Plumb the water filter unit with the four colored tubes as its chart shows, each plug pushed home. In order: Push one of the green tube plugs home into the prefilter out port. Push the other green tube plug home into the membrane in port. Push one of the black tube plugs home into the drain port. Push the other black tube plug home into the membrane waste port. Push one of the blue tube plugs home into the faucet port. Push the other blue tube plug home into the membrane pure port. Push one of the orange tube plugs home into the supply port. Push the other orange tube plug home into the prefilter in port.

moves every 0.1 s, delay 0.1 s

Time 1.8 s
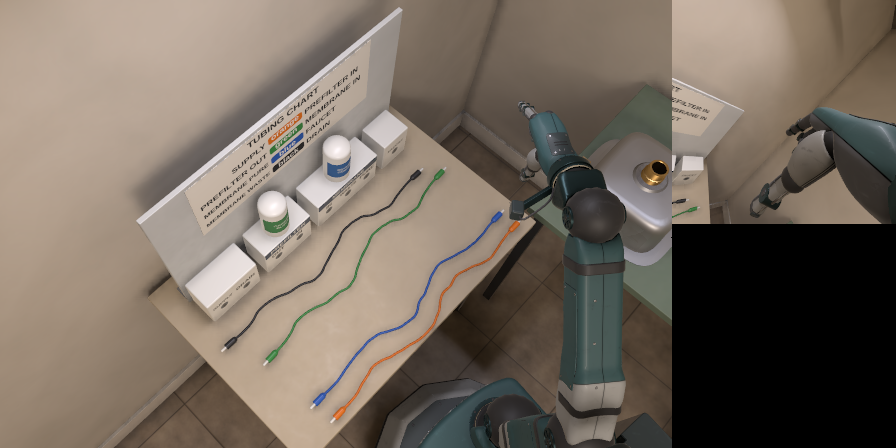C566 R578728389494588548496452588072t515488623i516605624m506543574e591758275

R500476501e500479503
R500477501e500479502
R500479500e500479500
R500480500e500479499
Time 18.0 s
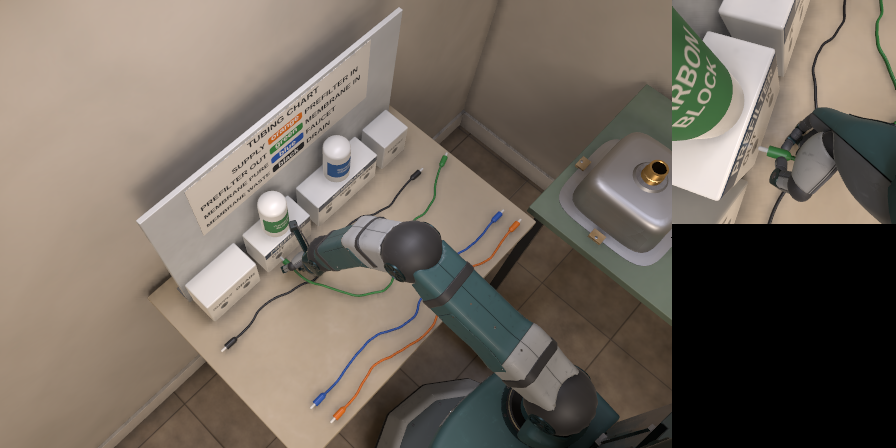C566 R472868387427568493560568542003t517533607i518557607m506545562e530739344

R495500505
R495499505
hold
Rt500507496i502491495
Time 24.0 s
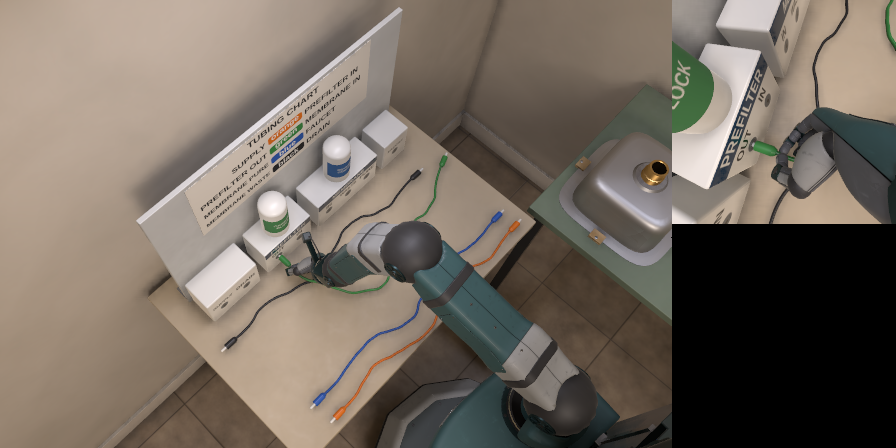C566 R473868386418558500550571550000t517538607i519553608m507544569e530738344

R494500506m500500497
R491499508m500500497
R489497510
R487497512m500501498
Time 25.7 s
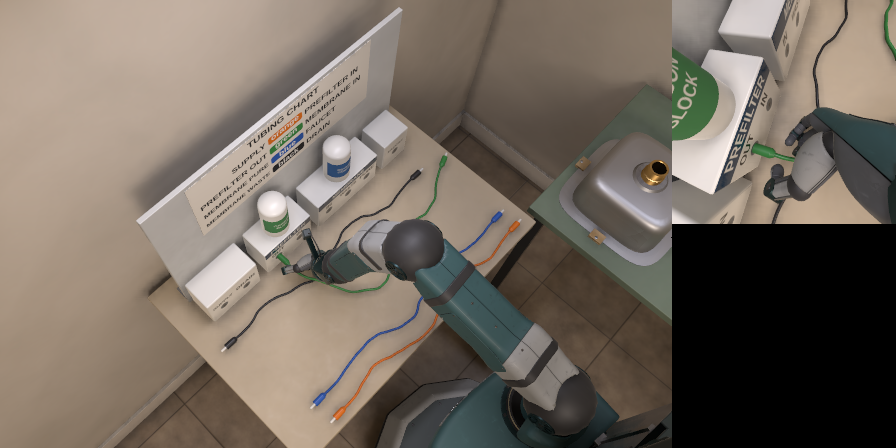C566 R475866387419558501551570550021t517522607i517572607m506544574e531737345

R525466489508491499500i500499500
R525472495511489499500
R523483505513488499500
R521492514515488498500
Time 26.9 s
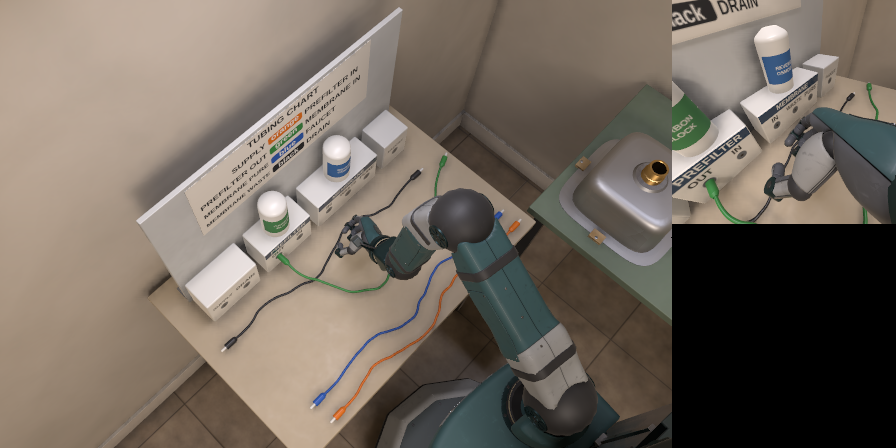C566 R504851399428569504527522594019t517524606i517570608m507544574e548725352

R520499518515493492500
R520499518515494491500
R519498518515494491500
R519499517515494490500
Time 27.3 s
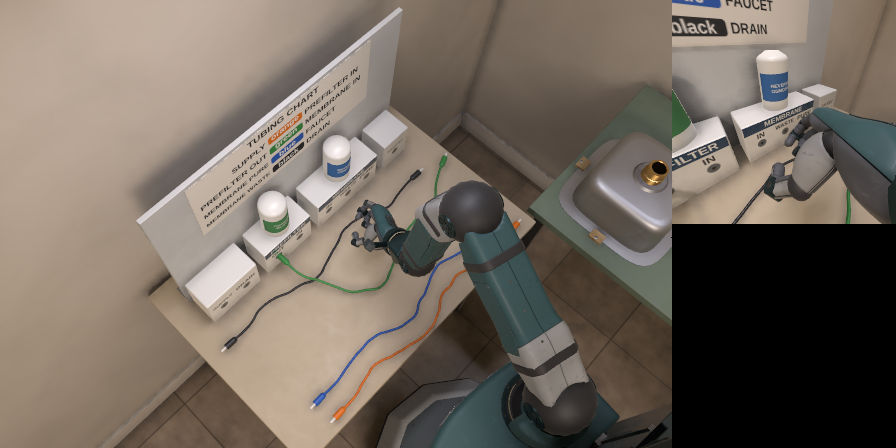C566 R513851407436576514518497598018t517524606i517570608m507544574e553728357

R520499517515495489500
R519499518514495489500
R519499518514495488500
R519500517513496487500
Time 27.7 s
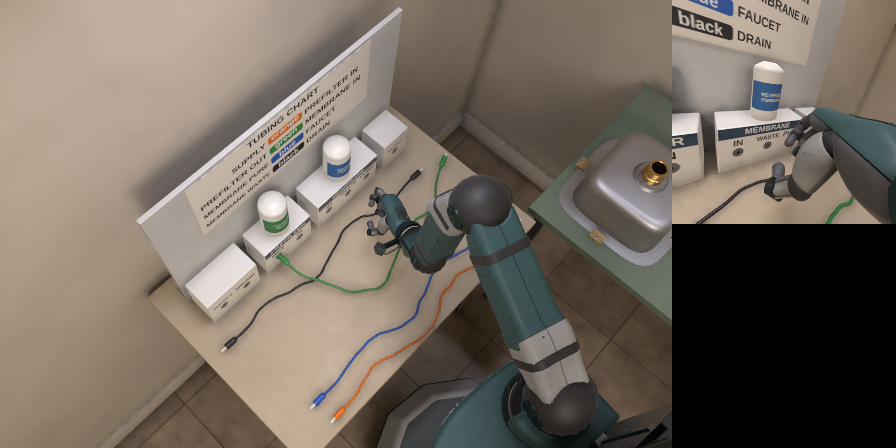C566 R522851415447581526507474596018t517524606i517570608m507544574e557731361

R519500517513496487500
R519500517513496486500
R519501517512497486500
R519501518511497485500
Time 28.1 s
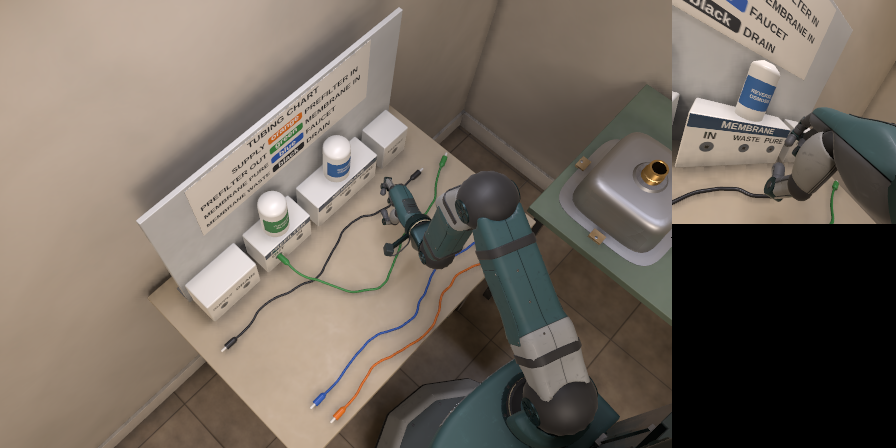C566 R530851423462584539493455589018t517524606i517570608m507544574e561733364

R519501518510497484500
R519502518509497484500
R519502518508497484500
R520502518507497483500
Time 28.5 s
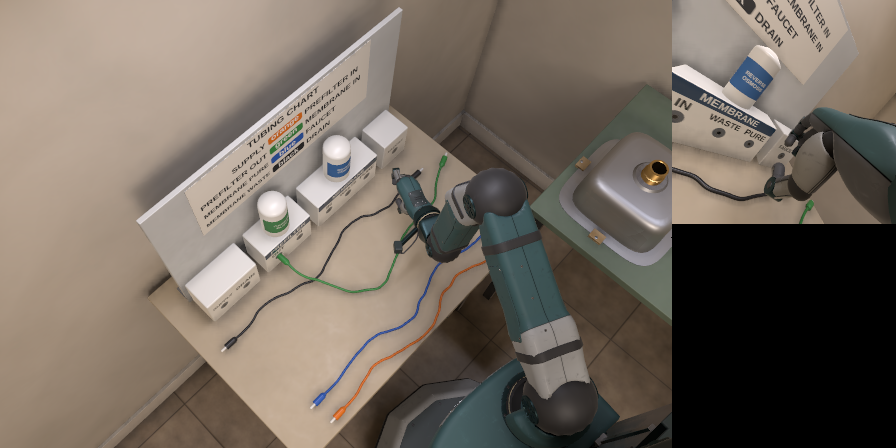C566 R539852431480584550477446581018t517524606i517570608m507544574e565736367

R520503518506497482500
R519504519505497482500
R520505520503497482500
R519506519500497481500
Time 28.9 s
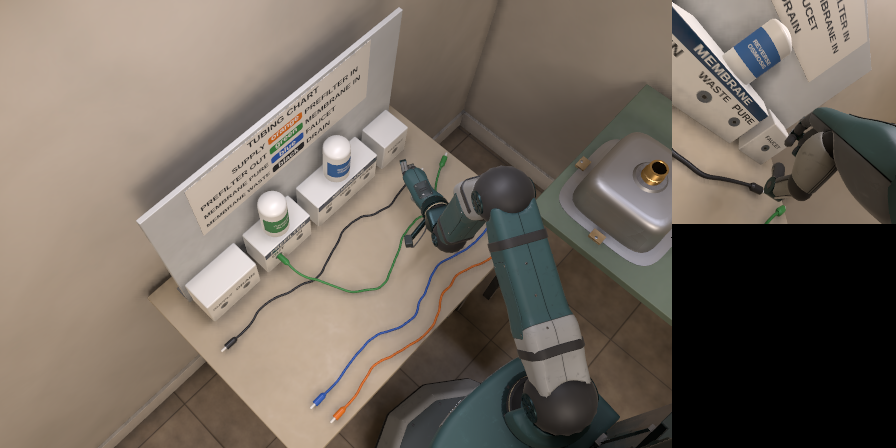C566 R548853439499582557459447575018t517524606i517570608m507544574e569738369

R519506519498496481500
R519506519497496482500
R519507519497496482500
R519508519496495482500
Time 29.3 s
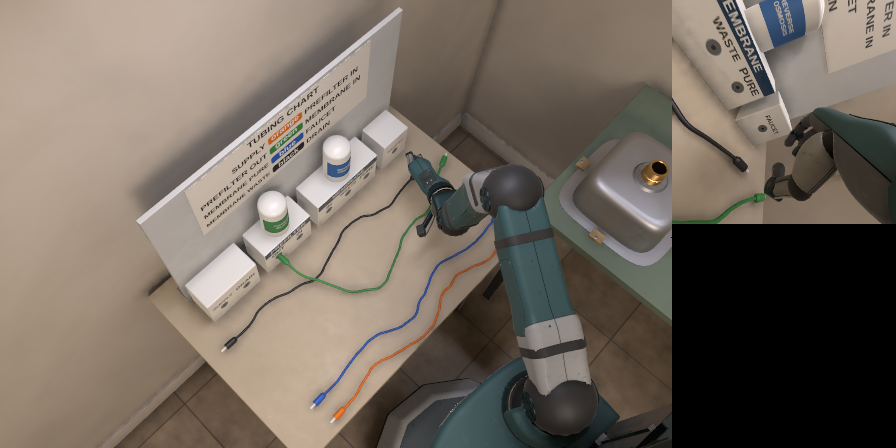C566 R557856447519580556443463573018t517524606i517570608m507544574e573739370

R519510519496494482500
R518517519496494483500
R516525519496494485500
R512525515497496489500
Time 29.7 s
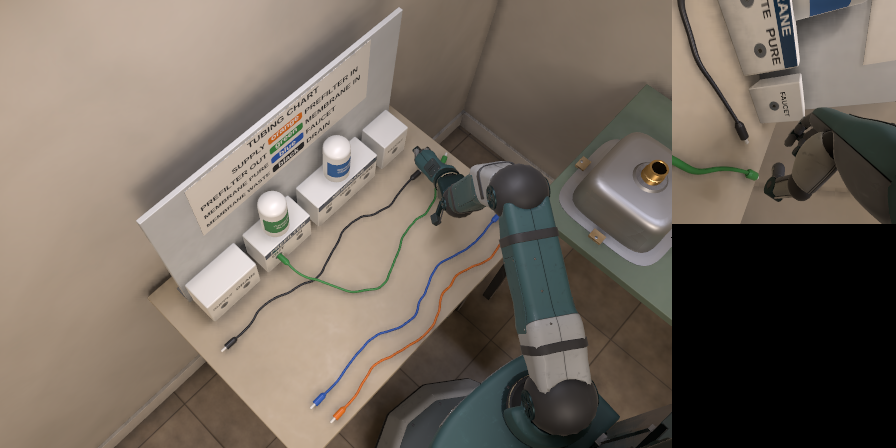C566 R566861455535576554429484569018t517524606i517570608m507544574e576743372

R508520510498497493500
R504511505
hold
R500500500500500500500
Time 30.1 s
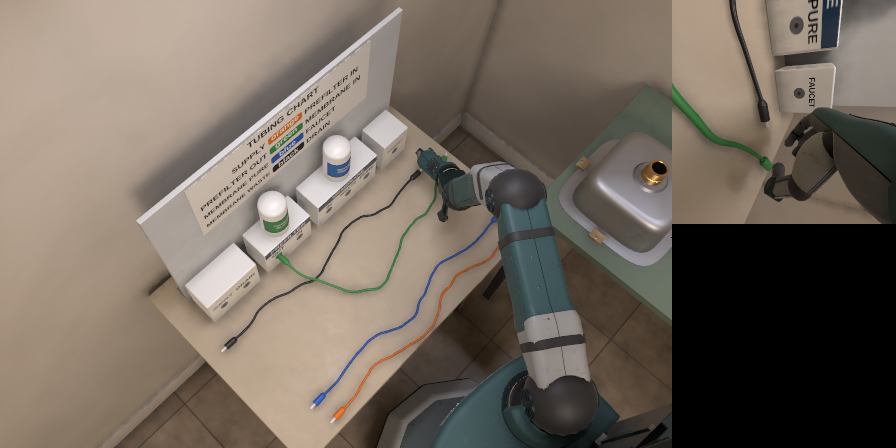C566 R570869460542574553425495566018t517524606i517570608m507544574e578751375

hold
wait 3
R504506504t500504500i500495500
R508512509501501500500
R509515511501502500500i500495500
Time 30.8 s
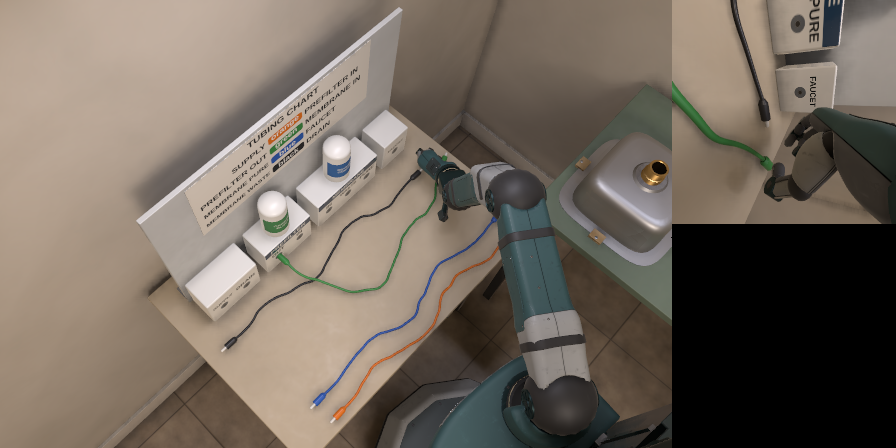C566 R570869460542574553425495566018t517524606i517570608m507544574e578752375

R508515511t501503500i501495500
R507512508500501500500i501495500
R505509506500501500500t500498500i501495500
R503505504t499496500i500495500
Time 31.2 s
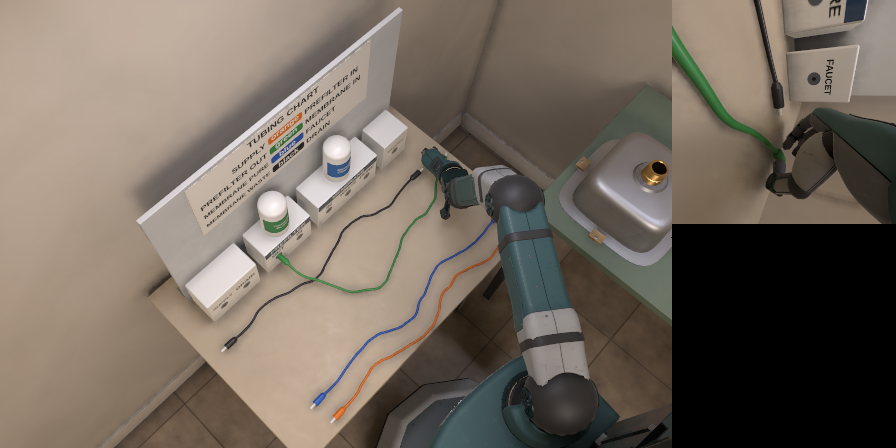C566 R574876465543573552426495567010t518529607i518563608m507544574e580760376

Ri500495500
Ri501495500
Ri501495500
Ri500495500
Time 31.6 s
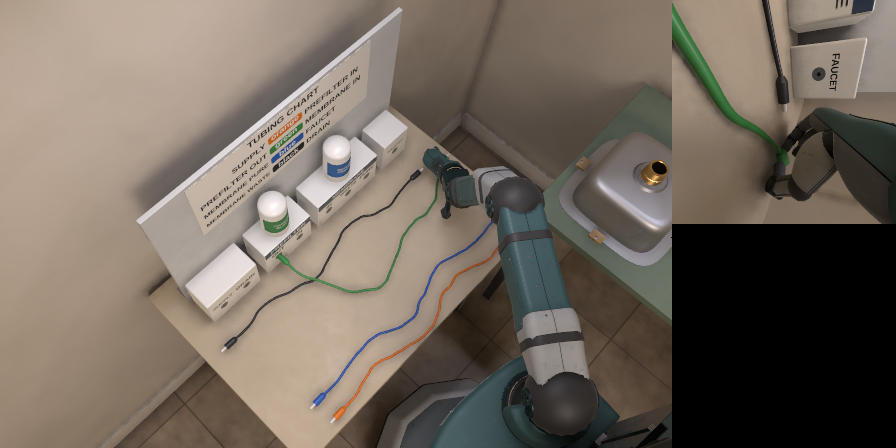C566 R575878466544573552427495568010t517525606i518557608m507544574e580762377

Ri500495500
Rt501505499i501496498m500500499
Rt501509497i501494495m500500497
Rt501512496i502492494
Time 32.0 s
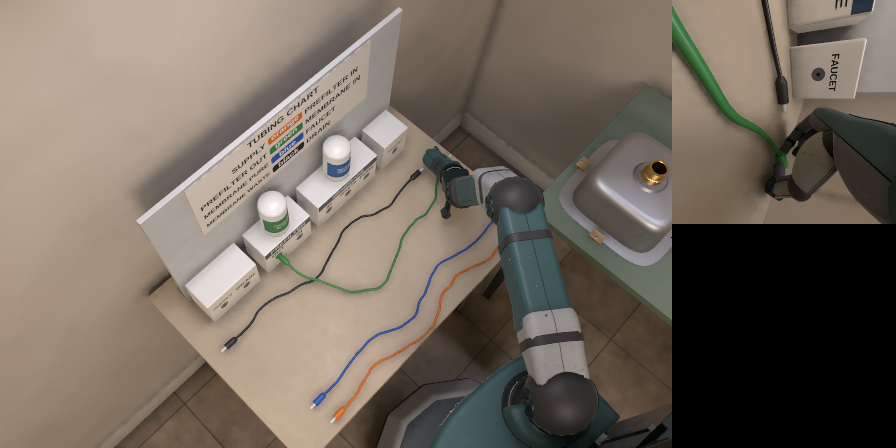C566 R575877466543573552427495568008t517525607i519553608m507544574e580762377

Rt500505498i501495496m500500497
Rt500504497i502491494m500500497
Rt500505497i501489493m500500497
R499494499499498498500t500507496i502487491m500500497
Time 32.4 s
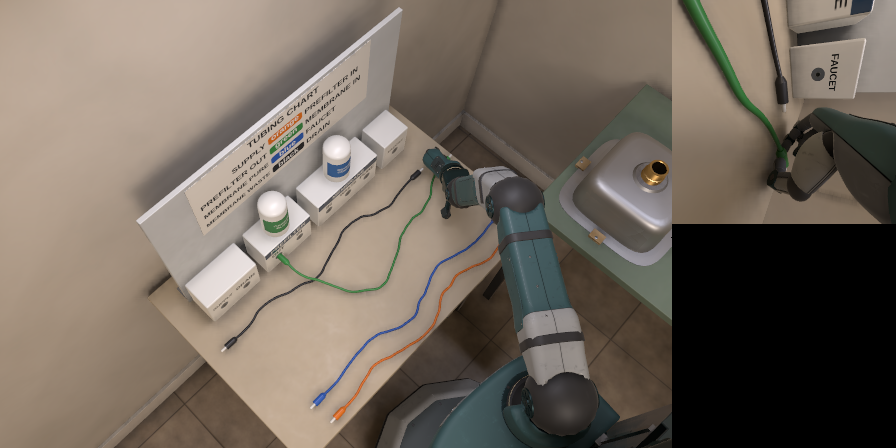C566 R575877466543573552427495568004t518530606i519556609m507544571e580762377

R497486498498496495500t500509495i502486490m500500497
R492481494498493492500t499506495i503487491m500500497
R486481488497490489500t498501497i501491494m500500497
R480487482497488488500t498500497i501491494m500500497
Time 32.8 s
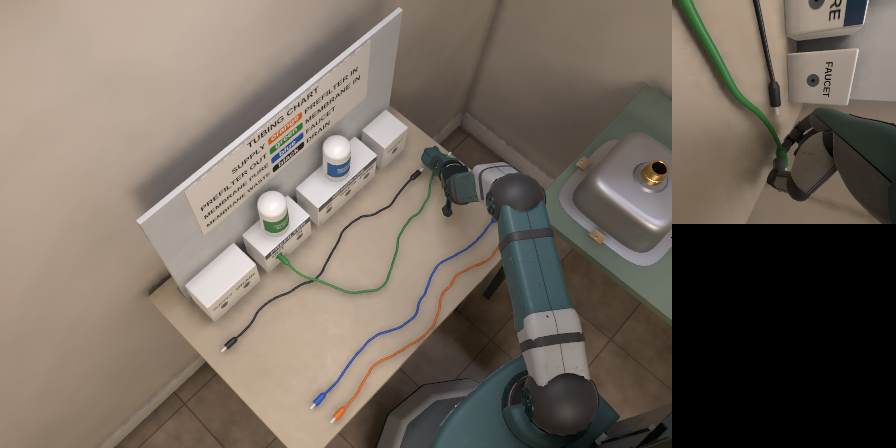C566 R573873465545571553423502563004t519532607i519556609m507544567e579756376

R475494478497487489500t498501497i502490494m500500497
R472498476497486489500i502491495m500501498
R471499475496485489500i502492495
R471499475497485489500
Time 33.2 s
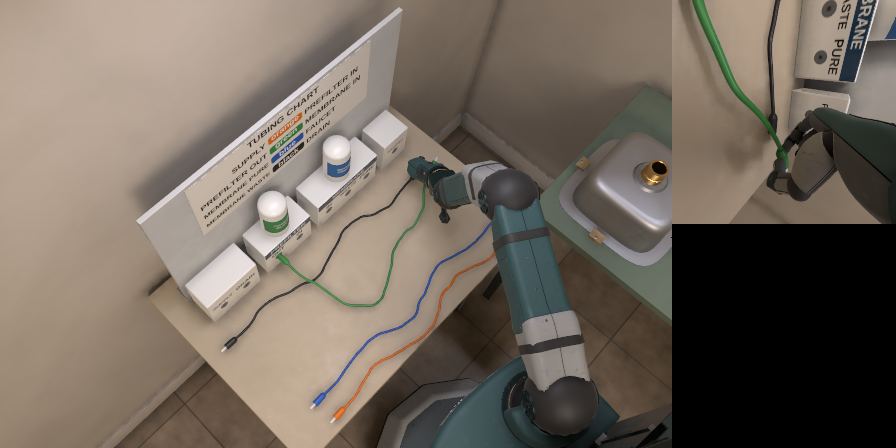C566 R563869456546566559413518546005t518530606i519555608m507544563e573748373

R472499476497485490500
R472499476497485490500
R472499475498485490500
R472499475498485491500
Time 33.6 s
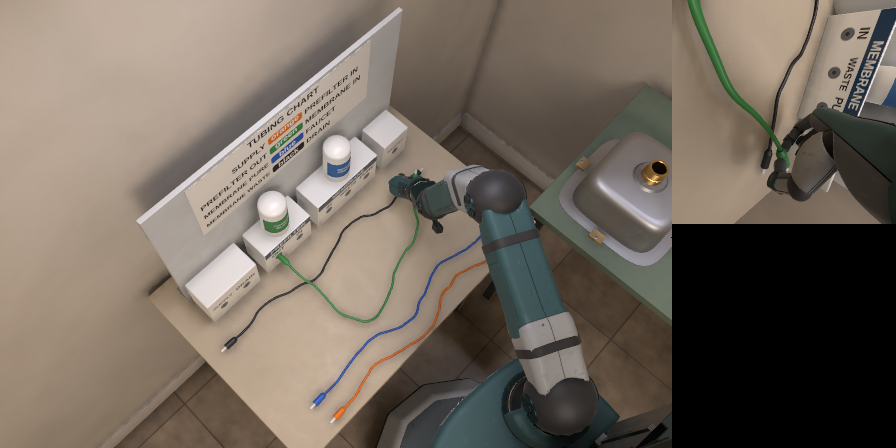C566 R550868446542562567409534525005t517530606i520555608m507545563e566744370

R473499476498485491500
R473499477499485491500
R473499476499484491500
R474499476499484491500
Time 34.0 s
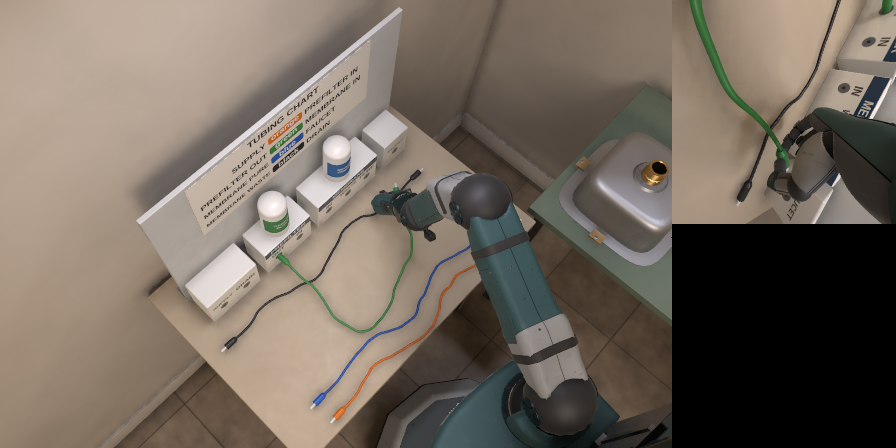C566 R538867436534558574412547503005t517530606i520555608m507545563e559740366

R474499476499484491500
R474499477499484491500
R474499477499484491500
R474499478499484492500
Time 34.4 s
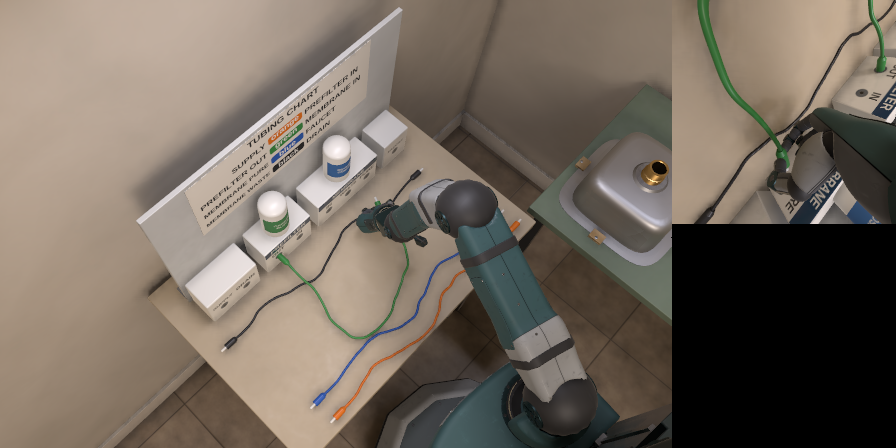C566 R527867426523555580421559482005t517530606i520555608m507545563e552737362

R475499479499484492500
R477500482500485492500
R480502486500486493500
R481503490499487493500
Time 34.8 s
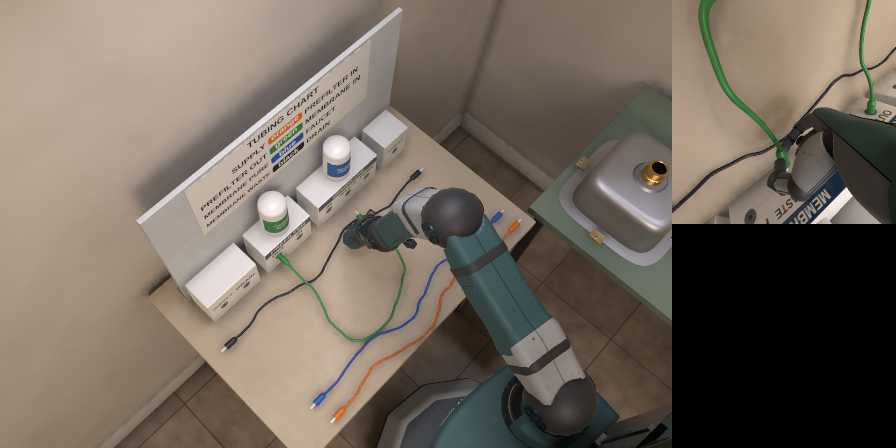C566 R516867418510554584435568465005t517530606i520555608m507545563e546736357

R482504494499487493500
R484503500500490495500
R484502507500494497500
R489501506
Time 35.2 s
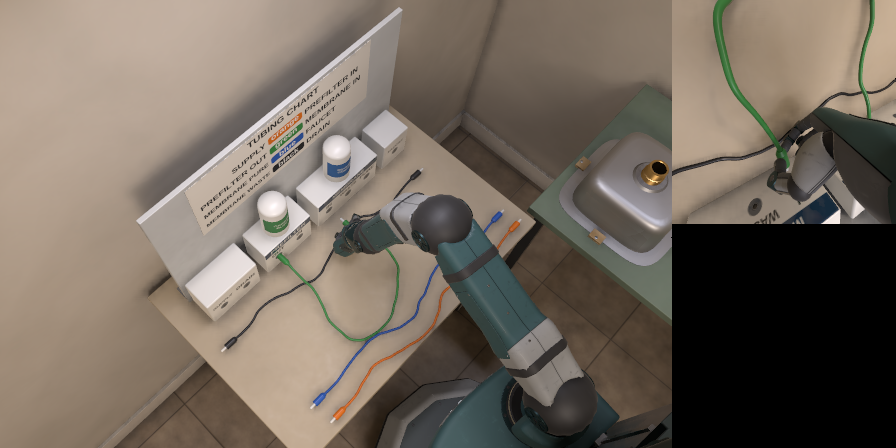C566 R508868415500553585450573454005t517530606i520555608m507545563e542738355

R495500502
R499499500500500500500
hold
hold
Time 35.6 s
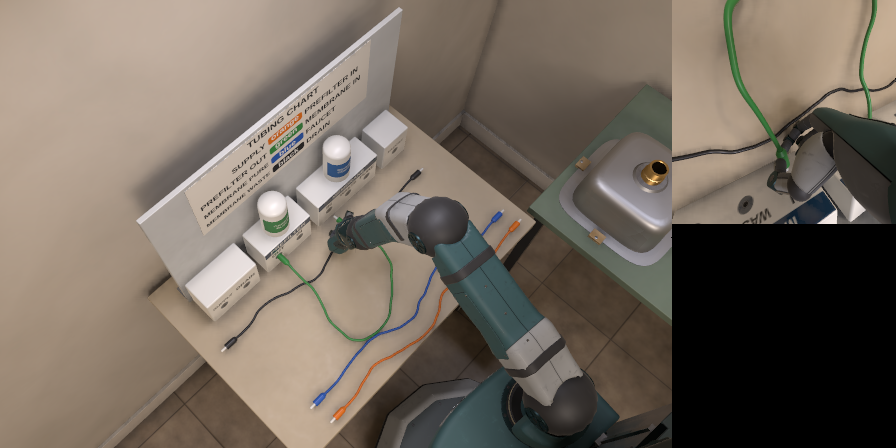C566 R505868417499554584452574452005t517530606i520555608m507545563e541739355

hold
hold
R497499504501501502500
R493498508502502503500
R492499509501502503500
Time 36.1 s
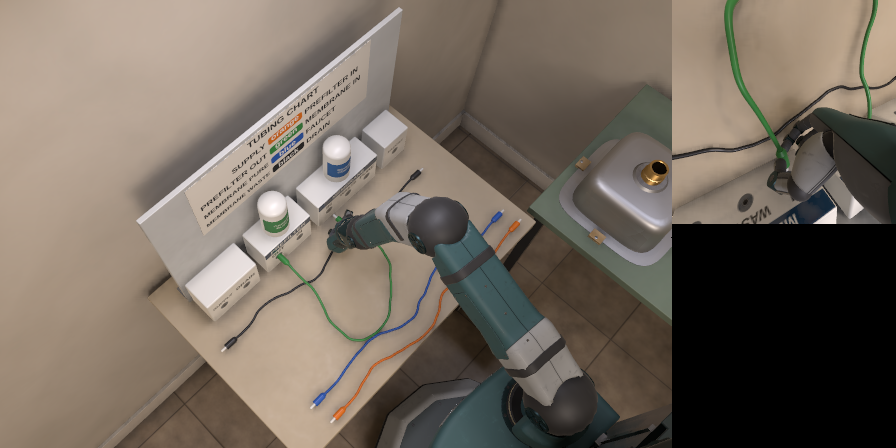C566 R504868418499553585450573454005t517530606i520555608m507545563e541739355

R493499508
R495500506
R495500505
R497500503
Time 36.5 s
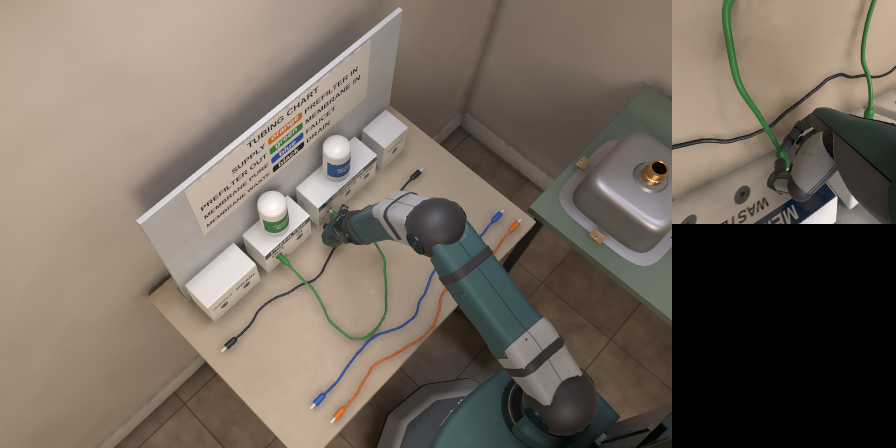C566 R501868421499552585448573455005t517530606i520555608m507545563e541741356

Ri501491494
Rt499504498i501490494
Rt500506497i502489492
Rt500508496i502487491
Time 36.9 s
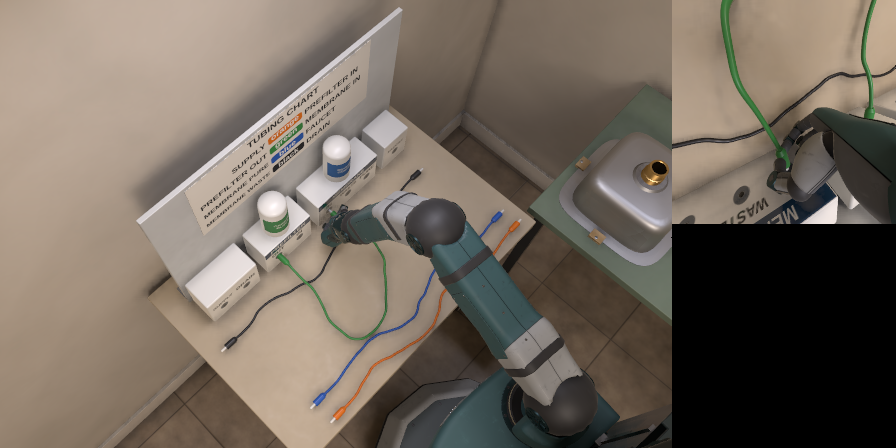C566 R501868421499553585448573455005t518530606i519555608m507545563e540742356

Rt500509495i503485490
Rt499510494i504483489
Rt499509494i504484489
R498498502500501500500t500518488i505476480
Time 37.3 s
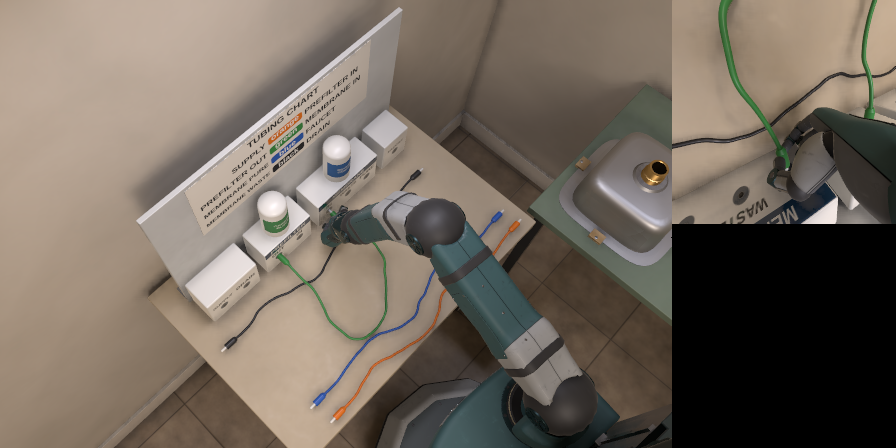C566 R501868421499553585448573455004t519532607i519556609m507545563e540742356

R498498503498502500500t501523484i507473475
R498497504497502500500t501524483i508471474
R498496505497502499500t501526482i507469473
R496496506497500498500t501526481
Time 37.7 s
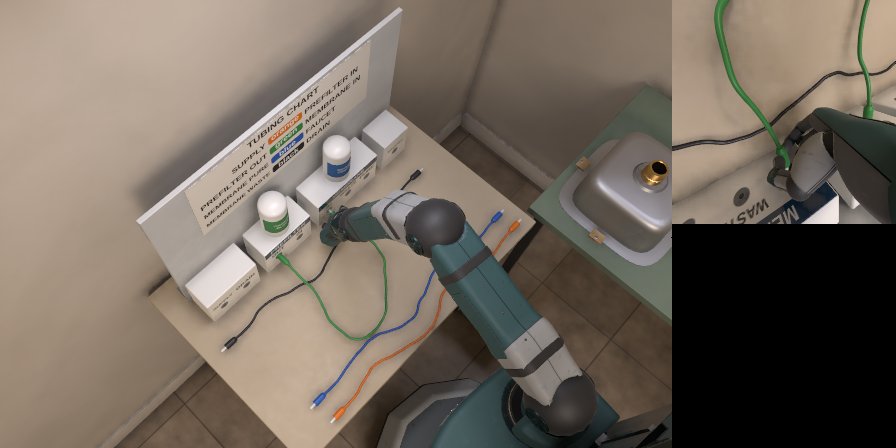C566 R501868421502555583448572453003t519533607i519557609m507545563e540742356

R495496507498498497500
R494497509498497497500i508468471
R494496510498495496500
R492495512499495496500
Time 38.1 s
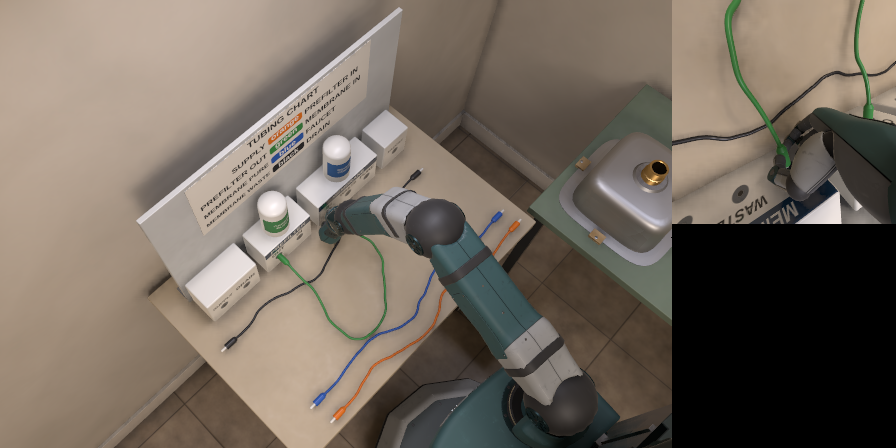C566 R500868423502559581453572449002t520534606i519557609m507545563e540742356

R491494513499496497500t501525481i507469473
R490494514
R489493516
R491494513
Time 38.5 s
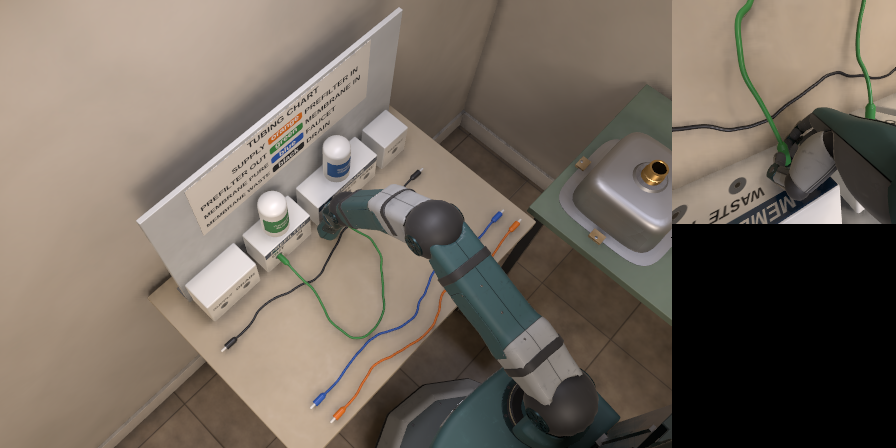C566 R499868425501561579460573445001t522536604i519558609m507545563e540744357

R491494512t499523484
R491494510
Rt499520488
R492493508501500501500t499520489i507469476
R494495506t499510496i503482491
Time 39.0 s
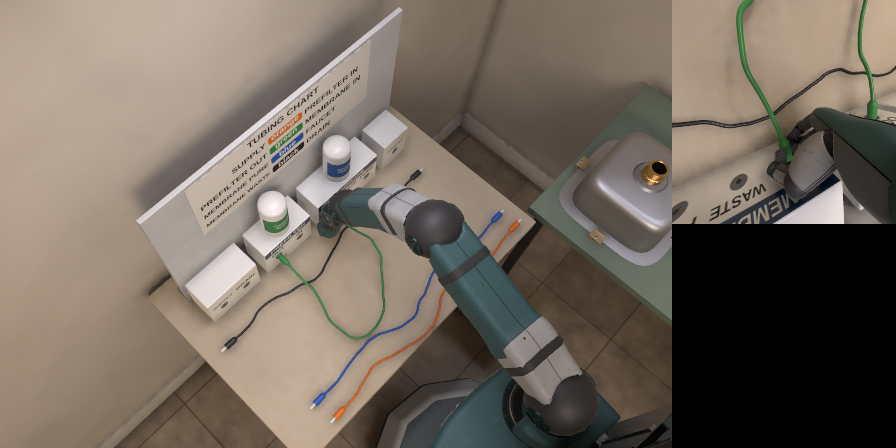C566 R499868426501561579460573445000t523538602i519559609m507545563e540745357

R498498503t499500500i500499500
R500499502500501500500t500498500i500502500
R501500502t500496501i500504499
R501501500t497489501i499511498m500499503
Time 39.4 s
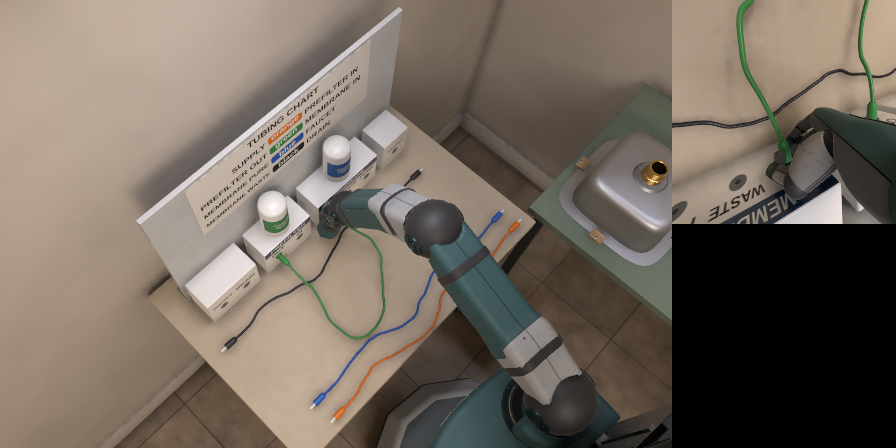C566 R499868426501560580460573445001t524536603i518560610m507545563e540745357

R501499498500500500500t496487503i499512497m500499507
R501494492500499500500t495491503i499508498m500498507
R502487483t496497502i499502499m500499507
R509480475500502502500i499498500m499500505
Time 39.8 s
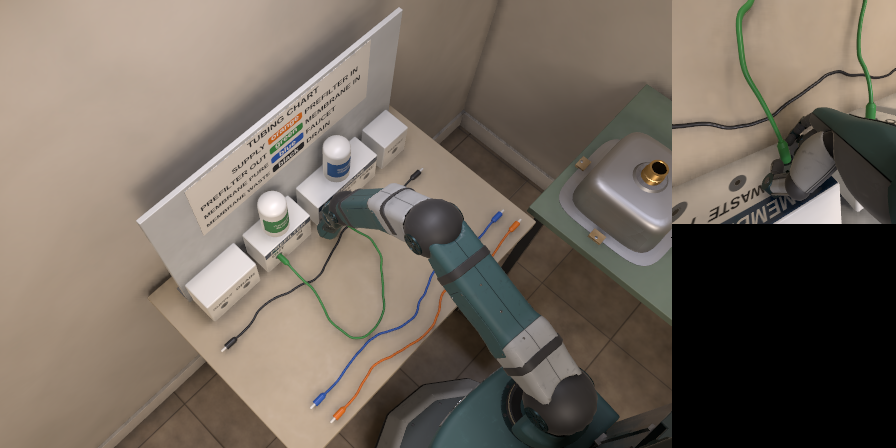C566 R499867424501560580460573445018t520524605i517571607m507543569e540743356

R519474470501508505500i500498500
R523474469501512509500
R519477471501515510500
R509484475500515511500m500500501
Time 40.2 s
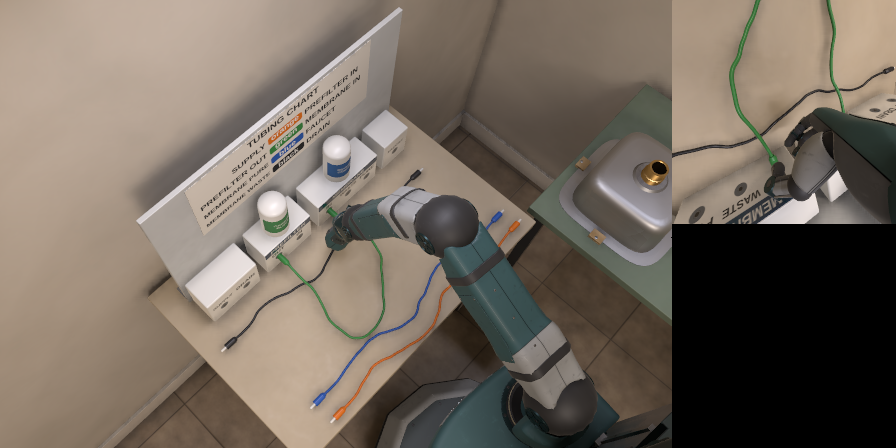C566 R506857412504560580449570450017t517524606i517570607m506543573e543728350

R497492480500514513500
R489497484500513514500
R485498485499513514500
R484498485498512514500
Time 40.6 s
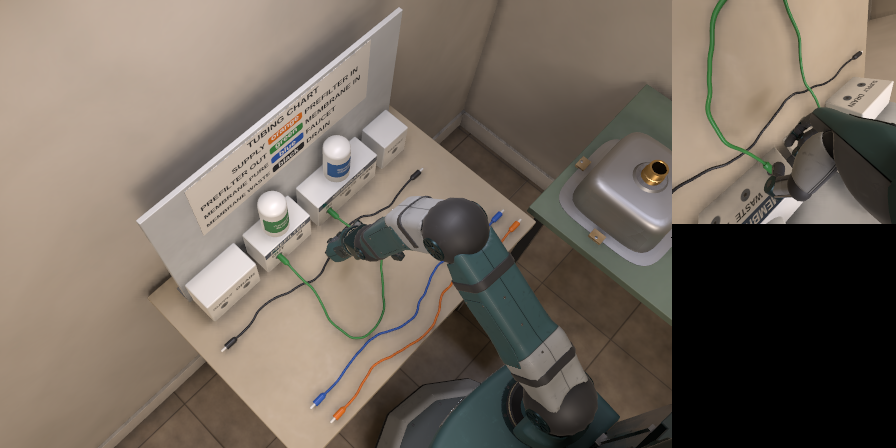C566 R506852403510560579428559464017t517524606i517570607m506543574e544721346

R484499485498512515500
R484499485498511515500
R485499485497511515500
R484498485496511515500
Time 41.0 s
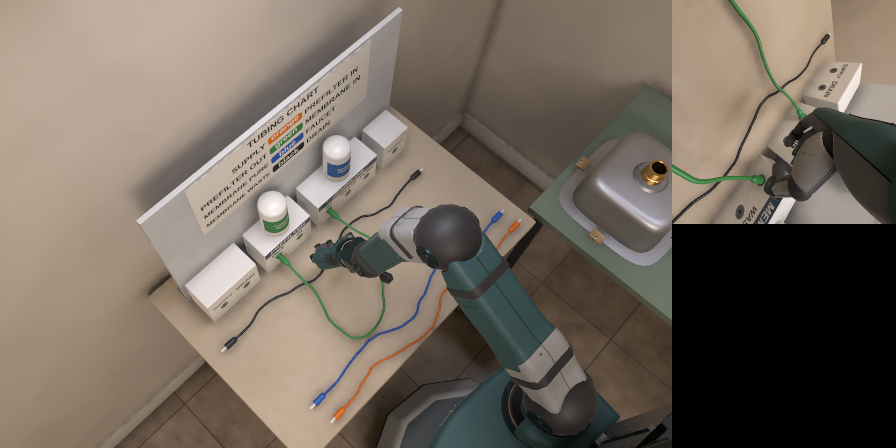C566 R499852397510565575411540477017t517524606i517570607m506543574e541722343

R485499485496510515500
R485499486496510516500
R485498486495509516500
R485498486495509516500
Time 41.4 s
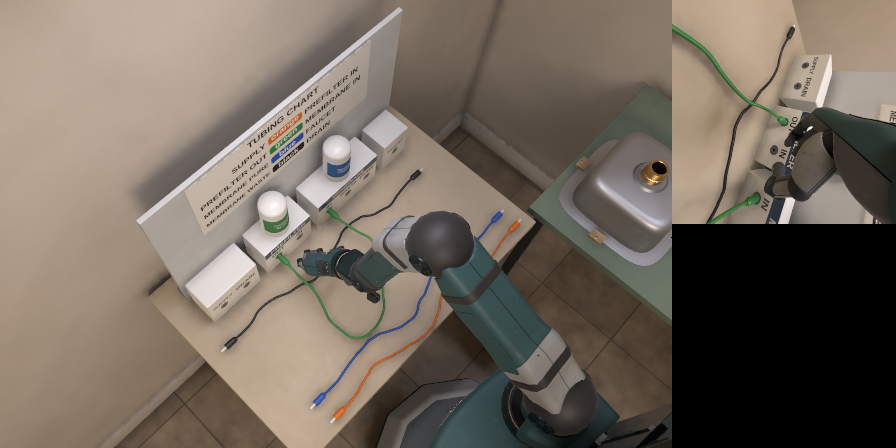C566 R493851390506571570402517491017t517524606i517570607m506543574e537723341

R486499486494508516500
R486499486494508516500
R486499486493507516500
R486499486492507516500
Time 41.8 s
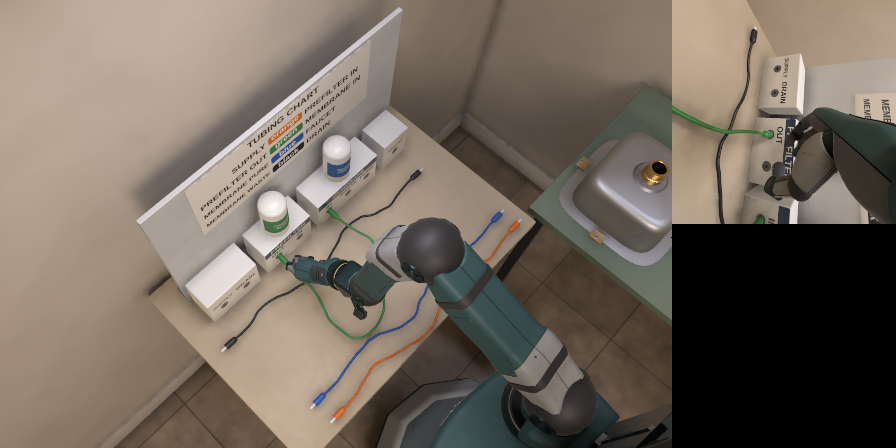C566 R486851384496577564400493503017t517524606i517570607m506543574e534725339

R486499486492507516500
R486500486491506515500
R486500486490506515500
R486500487490506515500
